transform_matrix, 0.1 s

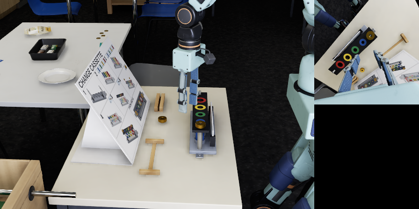R 413 -32 945, 0 0 -100, 48 88 0, 54. Base. Camera 408 1173 1548, 8 -89 -45, -100 -8 -2
matrix: -0.875 0.484 0.003 0.413 0.484 0.875 0.002 -0.032 -0.001 0.003 -1.000 0.945; gripper: 0.054
base: 0.000 0.000 0.000

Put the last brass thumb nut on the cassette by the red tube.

matrix: -0.937 0.349 0.007 0.439 0.349 0.937 -0.005 -0.070 -0.008 -0.002 -1.000 0.945
